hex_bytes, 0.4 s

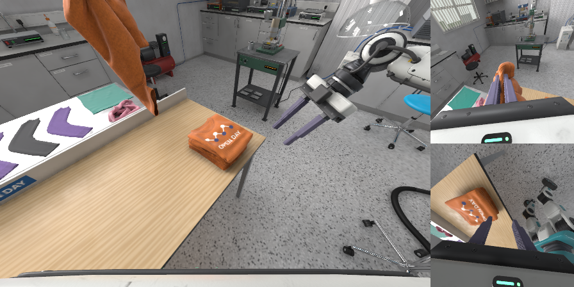R 216 324 328, -50 86 -5, 28 11 -95, 58. L -295 -1 521, 13 44 89, 98 7 -18, 10. Base. Head 0 49. Camera 546, 0 75 66, 100 0 0

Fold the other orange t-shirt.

7CF8BE7F083D7018D58C99E37D94E37BD8C4733F2D800800800800800
